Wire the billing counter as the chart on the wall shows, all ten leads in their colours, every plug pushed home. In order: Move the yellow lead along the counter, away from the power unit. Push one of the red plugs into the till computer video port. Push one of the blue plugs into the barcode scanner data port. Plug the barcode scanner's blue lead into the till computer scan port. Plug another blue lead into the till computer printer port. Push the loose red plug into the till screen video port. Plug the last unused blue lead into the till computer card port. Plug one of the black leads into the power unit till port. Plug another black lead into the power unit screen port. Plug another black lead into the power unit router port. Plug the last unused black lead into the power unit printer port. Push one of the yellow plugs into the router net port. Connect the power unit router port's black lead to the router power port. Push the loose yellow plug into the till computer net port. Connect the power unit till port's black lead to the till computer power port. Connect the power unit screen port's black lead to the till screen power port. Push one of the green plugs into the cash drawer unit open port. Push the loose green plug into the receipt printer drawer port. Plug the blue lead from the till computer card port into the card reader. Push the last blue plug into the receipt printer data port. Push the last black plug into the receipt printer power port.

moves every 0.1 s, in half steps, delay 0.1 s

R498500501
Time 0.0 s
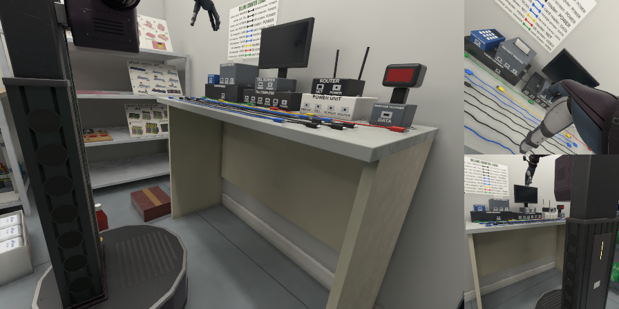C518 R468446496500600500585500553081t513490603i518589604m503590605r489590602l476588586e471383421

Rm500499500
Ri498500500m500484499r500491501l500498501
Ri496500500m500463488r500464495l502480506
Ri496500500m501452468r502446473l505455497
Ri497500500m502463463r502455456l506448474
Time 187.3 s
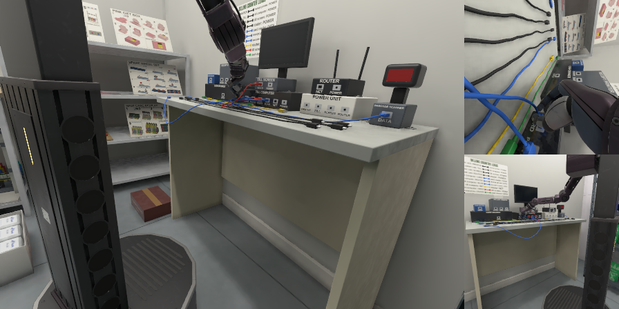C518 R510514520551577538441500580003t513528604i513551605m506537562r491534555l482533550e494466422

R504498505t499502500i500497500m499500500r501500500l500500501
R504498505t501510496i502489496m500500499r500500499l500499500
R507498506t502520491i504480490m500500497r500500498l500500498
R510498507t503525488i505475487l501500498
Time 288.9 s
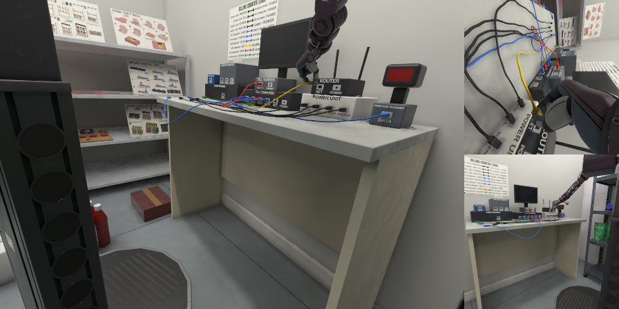C518 R566495440552577537442500581004t514528604i514550605m505538553r492536547l482535543e532413367

hold
R501504502
R498500501
hold
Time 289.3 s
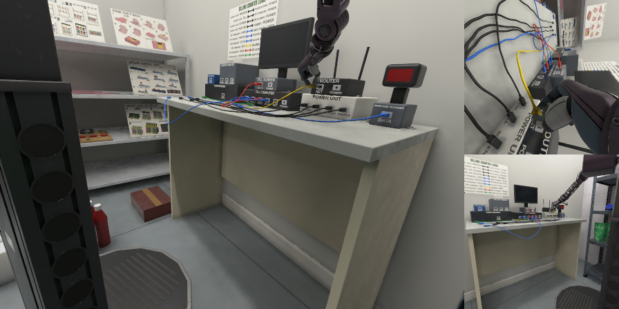C518 R567497441552577537441500581004t514528604i514550605m505538553r492536547l482535543e531414369

hold
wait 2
R502498504498496501500
R505498506497494504500e500502518
R509498509e499506516
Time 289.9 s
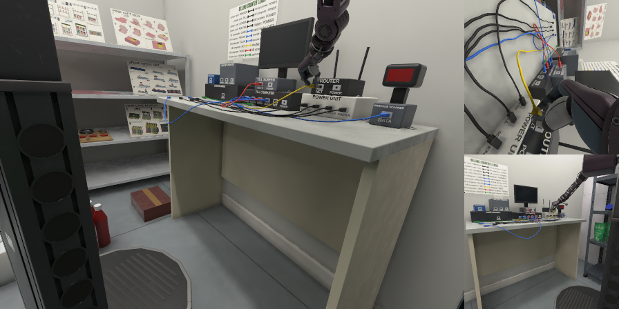C518 R567497441552577537441501581004t514528604i514550605m505538553r492536547l482535543e531414370

R508498507e499506512
R508498507e499510507
R508498507
R508498507
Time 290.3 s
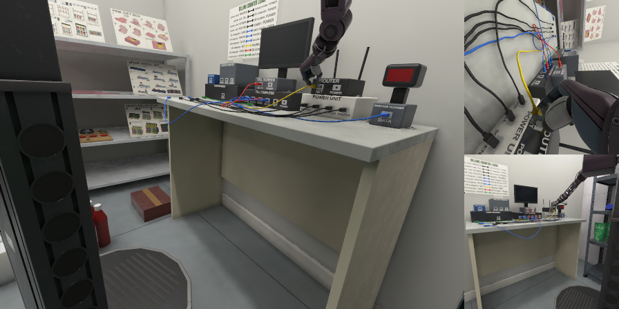C518 R569497443550578538439500579004t514528604i514550605m505538553r492536547l482535543e531415373

R509496509
R509498509
hold
Ri501489496e500512500
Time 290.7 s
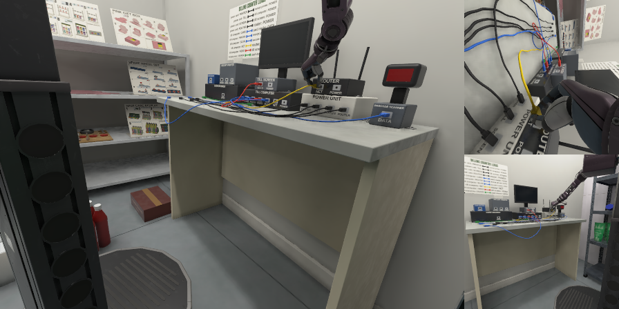C518 R570496443550578538439500579004t516527604i514549604m505538553r492536547l482535543e531416374

hold
R508500507
hold
hold
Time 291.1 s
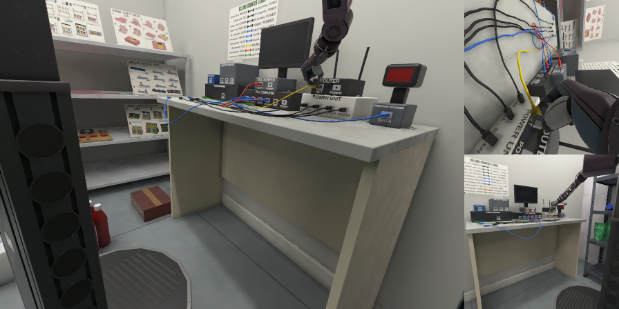C518 R570496443550578538439500579004t516527604i514549604m505538553r492536547l482535543e531417374

R496500502
R489500496
R486500493t498515495
R483500492
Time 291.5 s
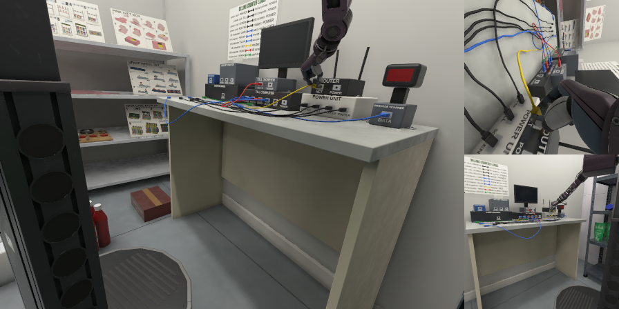C518 R569496443550578538439500579004t515527604i514550605m505538553r492536547l482535543e531417372

R475496503
R470494512
R475496514
hold
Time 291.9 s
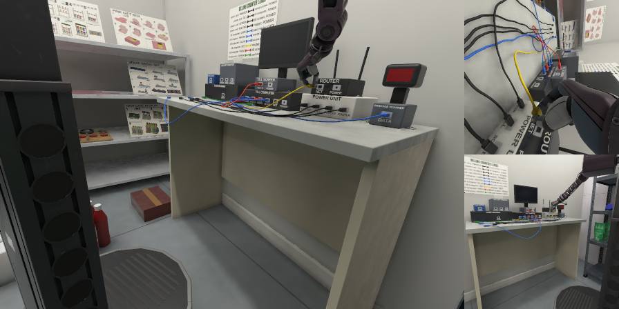C518 R565496444550578538439501580004t513528604i514551605m505538553r492536547l482535543e531416370

hold
hold
hold
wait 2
Rt502513495i501487495
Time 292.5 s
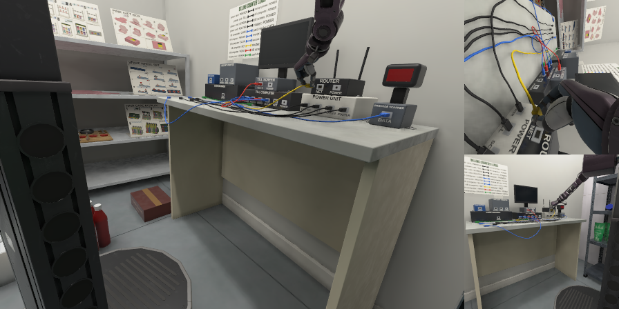C518 R564496444550578538439501580004t513528604i514551605m505538553r492536547l482535543e531416370

hold
R505498496498498501500
R509498491496498502500
R514498487497500504500
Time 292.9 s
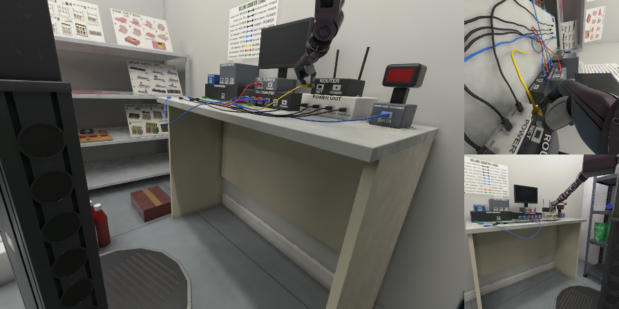C518 R565496444550578538439501579004t514528604i513550605m505538553r492536547l482535543e531416370

R512500488497500504500e498506496
R509498491
R502500495498500501500
hold
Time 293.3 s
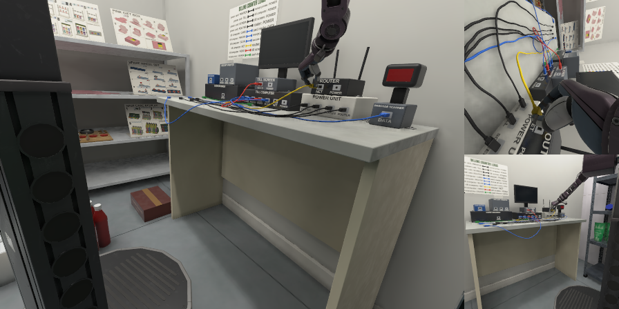C518 R568497442548580536439501579004t514528604i513550605m505538553r492536547l482535543e531416370

hold
hold
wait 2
R500498504500502500500
R502500508
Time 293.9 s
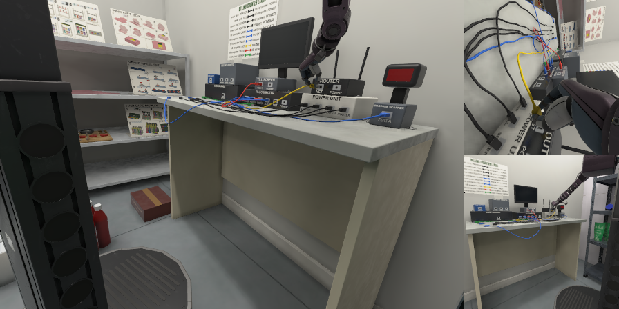C518 R568497442548580536439501579004t514528604i513550605m505538553r492536547l482535543e531416371

R504500509
R503500507
R505498506
R505498506t499513496i502487496
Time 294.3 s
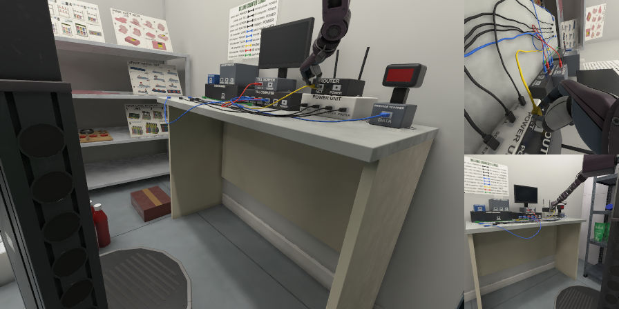C518 R569497444548580536439501579004t514528604i513550605m505538553r492536547l482535543e531417373

R510498507
R511498508
R511498510
hold
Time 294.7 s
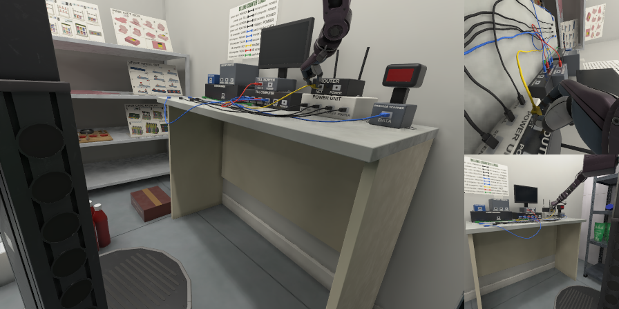C518 R570497444548580536439501579004t515528604i513550605m505538553r492536547l482535543e531417374

hold
hold
hold
hold
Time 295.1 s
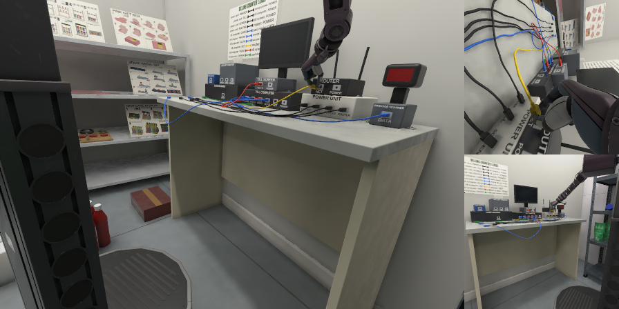C518 R570497445548580536439501579002t514529604i513549605m505538553r492536547l482535543e531417375

hold
hold
hold
hold
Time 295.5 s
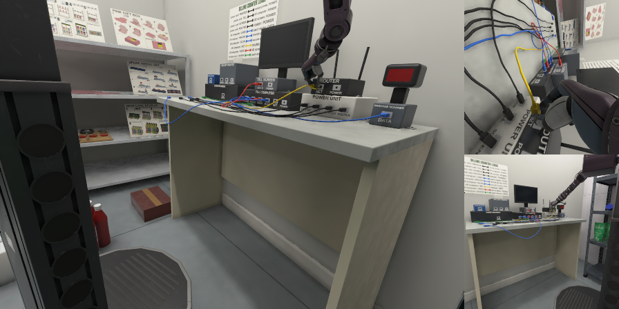C518 R571497445548580536439501579001t514530603i513549605m505538553r492536547l482535543e531417375

hold
hold
hold
hold
hold
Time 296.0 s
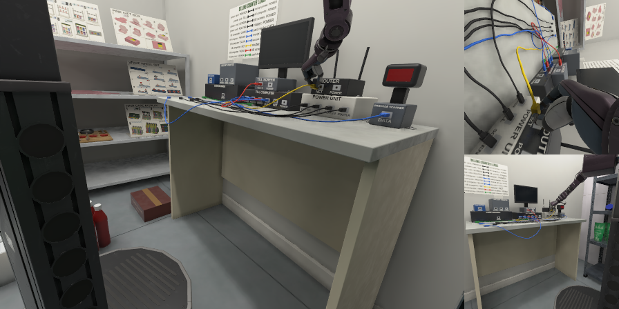C518 R571497445548580536439501579001t514530603i513549605m505538553r492536547l482535543e531417375

hold
Rt498511496i502487495
hold
hold
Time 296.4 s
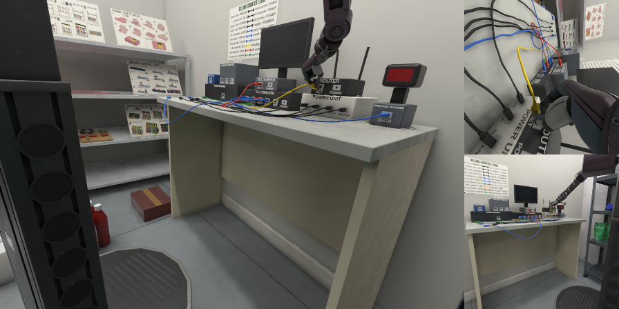C518 R571497445548580536439501579001t514530603i513549605m505538553r492536547l482535543e531417375

hold
hold
hold
hold
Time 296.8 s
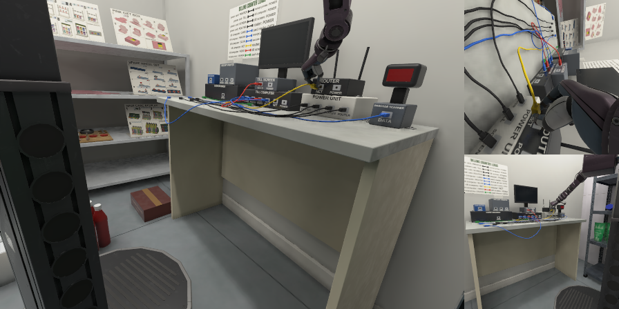C518 R571497445548580536439501579001t514530603i513549605m505538553r492536547l482535543e531417375

hold
hold
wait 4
R505500502t498513495i503484493
R510500502t499517492i504479490
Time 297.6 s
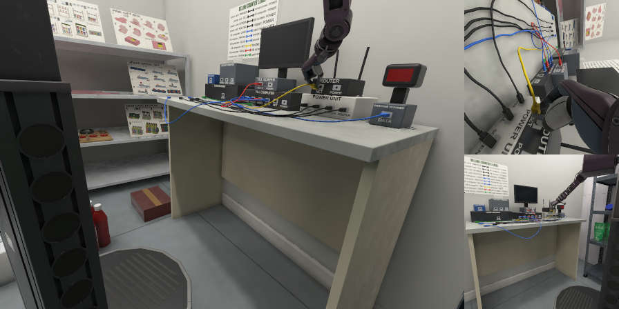C518 R571497445548580536439501579001t514530603i513549605m505538553r492536547l482535543e531417375

R511500506t500518492
R514498507t501520491i504479490
R513498509
R516502510
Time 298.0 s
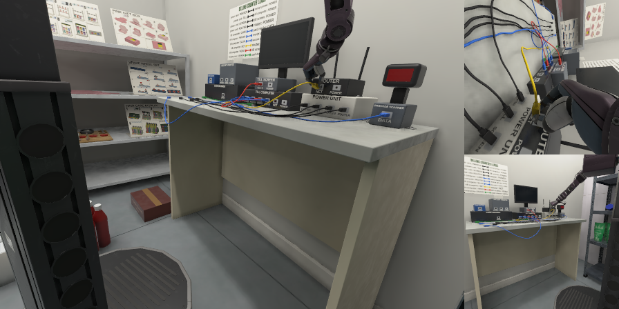C518 R572496445548580536439501579001t512530603i514549605m505538553r492536547l482535543e531418377

R514504511t502521492
Re497516504
hold
R506502504
